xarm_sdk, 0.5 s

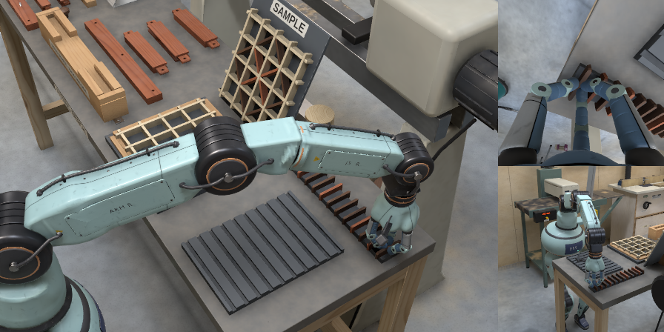R 619 -249 31, 0 0 -100, 1 100 0, 1, tips 0 -12 146, 6 4 145, -4 4 146. Base. Camera -65 -781 1092, 38 59 -71, 84 -55 -1
arm.set_servo_cartesian([619.4, -248.8, 30.8, -179.9, -0.3, 179.6])
arm.set_gripper_position(6)
arm.move_thumb(0.0, -12.0, 146.1)
arm.move_index(5.9, 4.5, 145.0)
arm.move_middle(-4.5, 4.1, 145.6)
base.move(0.0, 0.0, 0.0)

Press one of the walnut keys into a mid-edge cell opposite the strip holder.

arm.set_servo_cartesian([619.5, -248.7, 48.7, -179.9, -0.2, 179.6])
arm.set_gripper_position(177)
arm.move_thumb(0.0, 13.5, 129.6)
arm.move_index(-23.2, -13.3, 118.3)
arm.move_middle(24.4, -13.8, 117.8)
base.move(-0.1, -0.2, 0.0)
